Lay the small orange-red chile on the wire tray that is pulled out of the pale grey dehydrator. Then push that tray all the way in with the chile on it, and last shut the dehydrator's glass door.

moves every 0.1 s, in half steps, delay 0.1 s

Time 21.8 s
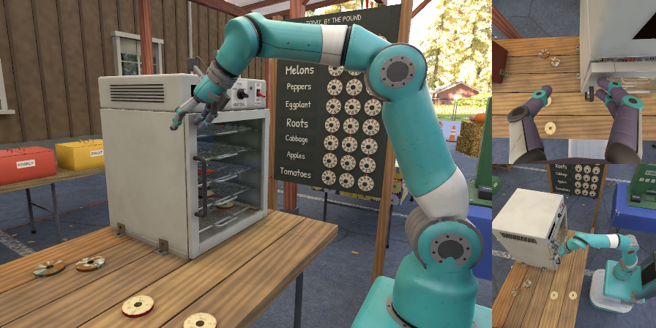C512 R468516425443574535554502584069t500457623i510541623m490542624e561490386

R544486470i500517499
R564480456i500505499
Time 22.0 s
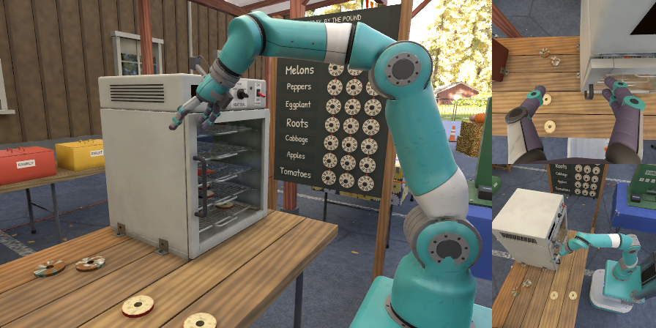C512 R472514422443574535553501585088t500449623i510554624m490550624e566489385

R569480451i500499500
R565482454i500497500
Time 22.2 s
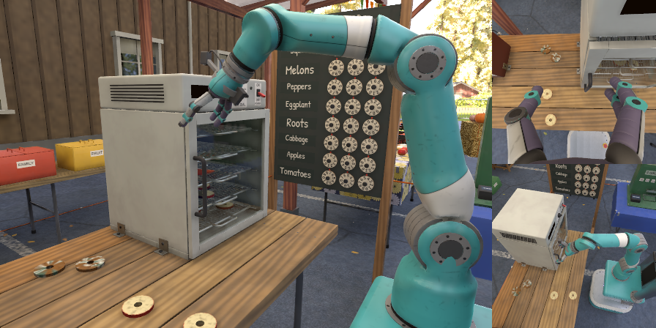C512 R479512417442574535553501585090t500448623i510554623m490551623e573487382

R551484465
R533490476
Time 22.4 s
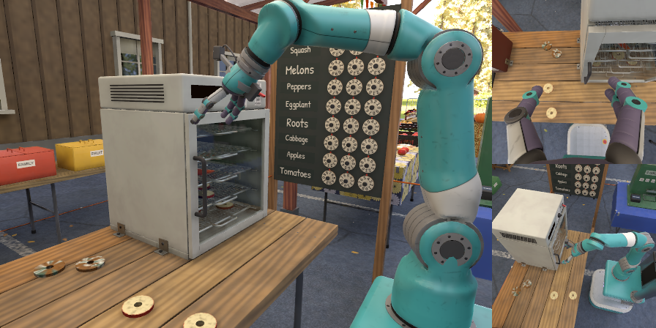C512 R485510413442574535553501585090t500448623i510552623m490551623e580486380

R515496490
R504500497
